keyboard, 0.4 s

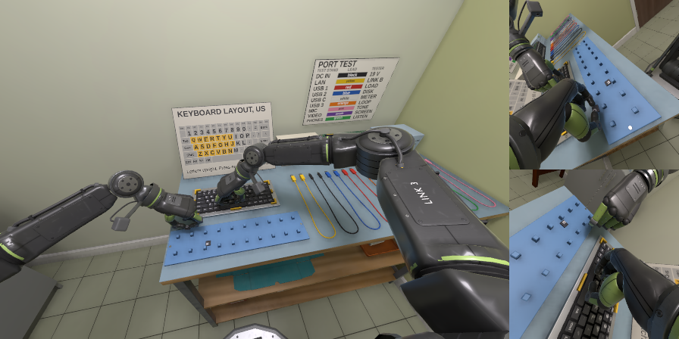R -79 490 394, 6 99 10, -98 8 -19, 8, tips 18 31 105, 18 64 106, 7 44 72, -10 40 64, -21 39 58. L -209 490 298, 1 100 0, -99 1 -13, 4, tips 17 -33 106, 18 -59 108, 7 -45 63, -11 -42 56, -22 -42 51. Base. Camera 515, 0 64 77, 100 0 0

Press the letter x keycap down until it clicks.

R> a2 s79 k3 q3 j2 z3 thumb 0 -5 2 index 0 3 2 middle 0 0 3 ring 0 0 3 little 0 0 3 L> a16 w54 q2 x4
